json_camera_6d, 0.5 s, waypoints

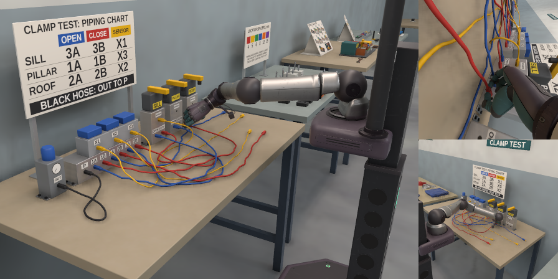R -102 -58 1898, -63 52 58, -49 32 -81, 3, tips 17 34 106, 18 58 108, 7 45 63, -11 44 55, -22 42 50. Base. Camera 671, 2 -93 -37
{"arm": {"position": [-0.102, -0.058, 1.898], "rotation": [0.607, 0.793, -0.050, -0.488, 0.322, -0.811], "gripper": 0.003, "thumb": [0.017, 0.034, 0.106], "index": [0.018, 0.058, 0.108], "middle": [0.007, 0.045, 0.063], "ring": [-0.011, 0.044, 0.055], "little": [-0.022, 0.042, 0.050]}, "base": [0.000, 0.000, 0.000]}

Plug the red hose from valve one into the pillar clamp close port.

{"arm": {"position": [-0.116, -0.063, 1.905], "rotation": [0.615, 0.786, -0.055, -0.487, 0.324, -0.812], "gripper": 0.000, "thumb": [0.018, 0.040, 0.103], "index": [0.020, 0.051, 0.104], "middle": [0.007, 0.045, 0.063], "ring": [-0.011, 0.044, 0.055], "little": [-0.022, 0.042, 0.050]}, "base": [0.000, 0.000, -0.001]}
